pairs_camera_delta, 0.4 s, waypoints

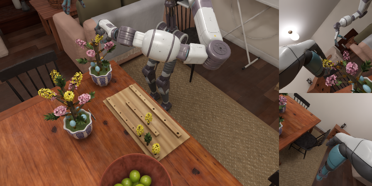R -488 -641 1550, 1 65 76, -75 51 -42, 119, tips 21 -14 152, 30 130 154, 6 130 155. L -226 -321 1157, -56 27 79, 49 87 5, 19, tips 22 -30 153, 23 -84 155, 9 -55 83. Base. Camera 1866, -1 -65 -76

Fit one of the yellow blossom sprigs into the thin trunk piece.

R: position x=+0 y=+0 z=+0 | L: position x=-5 y=+3 z=+16 grip=-15 thumb thumb_x=+0 thumb_y=-4 thumb_z=-1 index index_x=+1 index_y=+4 index_z=-1 middle middle_x=+0 middle_y=+0 middle_z=+0 | base forward=+0 left=+0 turn_left=+0.0
